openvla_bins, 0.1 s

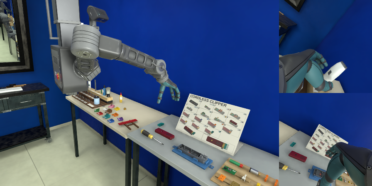R 154 38 962, -3 95 30, 83 -14 54, 96, tips 15 -12 123, 21 106 124, 4 106 125, -13 107 122. L -641 -104 2104, 65 7 76, 73 23 -65, 50, tips 15 -14 124, 24 -79 125, 6 -79 125, -10 -40 66. Base. Camera 1534, 3 -95 -30

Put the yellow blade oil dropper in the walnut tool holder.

128 128 128 128 128 128 255 128 128 128 128 128 128 128 128 128 128 128 128 128 119 121 128 128 129 133 128 128 128 128 128 128 128 128 128 128 128 128 128 128 128
